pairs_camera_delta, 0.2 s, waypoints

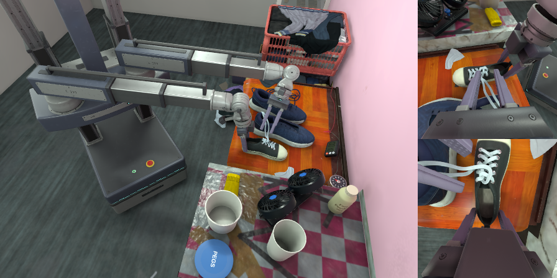R 163 21 1089, 21 63 75, -25 77 -58, 51. L 240 -42 1043, -36 92 14, -91 -38 14, 30. Camera 912, -1 -61 -80

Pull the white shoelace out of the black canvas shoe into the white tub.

R: position x=+0 y=+0 z=+0 rotation rx=-0.1 ry=+0.2 rz=+0.0 grip=-9 | L: position x=+2 y=+2 z=+5 rotation rx=+1.5 ry=-0.2 rz=-1.8 grip=-18
